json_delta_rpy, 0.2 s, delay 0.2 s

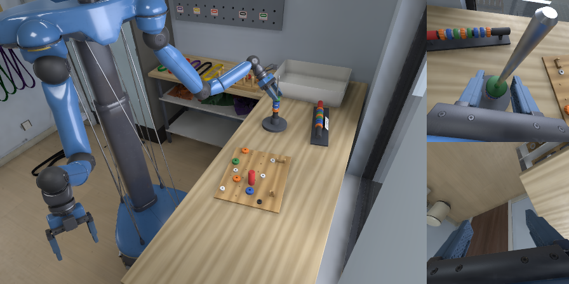R 548 -417 241, 35 -15 -93, 3 99 -15, 94. L 346 733 199, 69 16 -71, 24 -97 1, 48. Base. Camera 1205 -366 1003, -62 47 -63, 64 77 -6

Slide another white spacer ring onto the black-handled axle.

{"left": {"position": {"x": -17.1, "y": -5.3, "z": 8.2}}}
